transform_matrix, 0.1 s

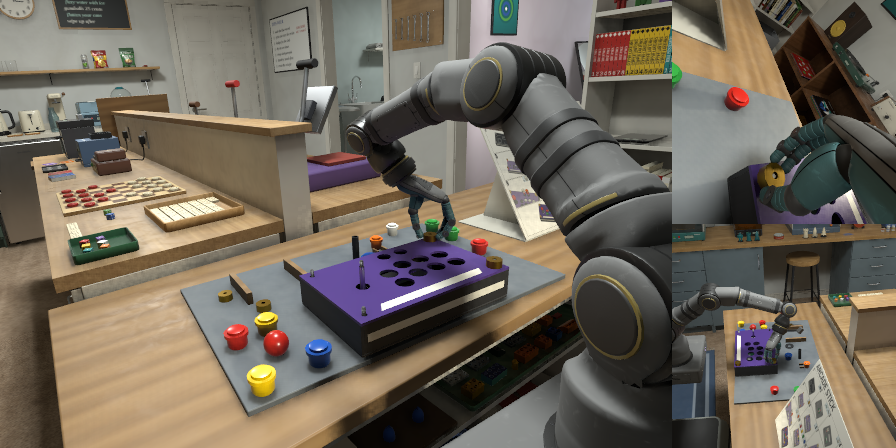R 500 -144 81, 0 -1 -100, -75 -66 1, 22, tips 11 21 105, 21 56 105, 5 56 105. Base. Camera -64 377 358, 83 -47 -31, -51 -86 -6
matrix: 0.662 -0.749 -0.004 0.500 -0.749 -0.662 -0.005 -0.144 0.001 0.007 -1.000 0.081; gripper: 0.022; thumb: 0.011 0.021 0.105; index: 0.021 0.056 0.105; middle: 0.005 0.056 0.105
base: 0.000 0.000 0.000

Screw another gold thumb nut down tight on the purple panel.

matrix: 0.663 -0.749 0.000 0.500 -0.749 -0.663 0.000 -0.144 0.000 0.000 -1.000 0.080; gripper: 0.028; thumb: 0.011 0.018 0.105; index: 0.021 0.058 0.105; middle: 0.005 0.059 0.105
